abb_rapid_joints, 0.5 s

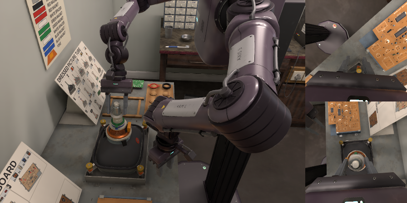R joints 72 19 -93 95 -58 -12 -107, 426 92 257, 3 41 -91, 100 -7 0, 50. L joints 76 74 -126 126 -49 -29 -97, 254 283 159, 0 -1 -100, 76 66 -1, 38. Torso joints 882. Base. Camera 322 775 834, -3 -79 -61, -100 3 2
T_ROB_R: MoveAbsJ [72.5,18.8,-92.9,94.7,-57.9,-11.5,-106.9], vmax, fine, tool0;
T_ROB_R: g_MoveTo 50.5;
T_ROB_L: MoveAbsJ [76.4,73.8,-125.6,125.6,-48.8,-29.2,-97.3], vmax, fine, tool0;
T_ROB_L: g_MoveTo 37.8;
Set_torso [881.5];
Set_base [0.0,0.0,0.0];

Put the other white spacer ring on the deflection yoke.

T_ROB_R: MoveAbsJ [66.7,24.4,-93.8,95.4,-46.2,-10.3,-116.0], vmax, fine, tool0;
T_ROB_R: g_MoveTo 42.4;
T_ROB_L: MoveAbsJ [76.4,74.0,-125.6,125.5,-48.7,-29.1,-97.5], vmax, fine, tool0;
Set_base [0.0,0.1,0.0];
